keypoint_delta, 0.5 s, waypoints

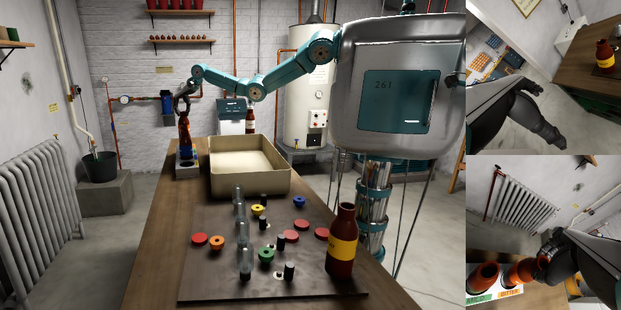R -247 237 1270, 1 100 -1, -90 1 43, 26, tips 16 26 124, 24 66 125, 6 67 125. L 507 193 475, 0 100 0, 37 0 93, 96, tips 15 12 123, 21 -106 124, 4 -106 125. Base. Camera 453, -1 34 94, 100 1 0

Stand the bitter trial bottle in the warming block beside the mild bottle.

R500504500487500506513500494t502515496i499493498m500492497 L501500500499500499499500499 B500500501
